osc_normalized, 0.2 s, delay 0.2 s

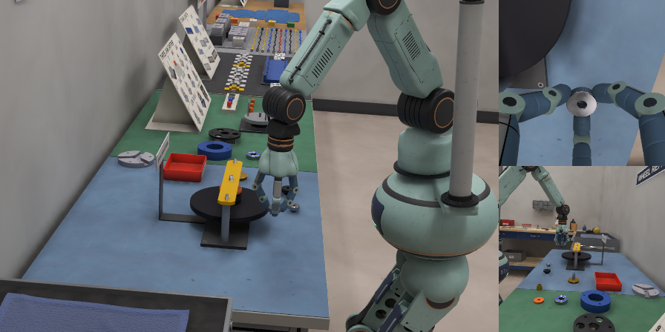R 360 295 959, 1 0 -100, -89 45 -1, 24, tips 0 -20 145, 17 10 146, -17 10 145. Base. Camera 353 1841 1648, 4 -93 -36, -100 -7 6

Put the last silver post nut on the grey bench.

[-0.095, -0.014, -0.131, -0.001, 0.001, -0.316, 0.87, 0.000, 0.000, 0.000, 0.000, 0.000, 0.000, 0.000, 0.000, 0.000, 0.000, 0.000, 0.000]
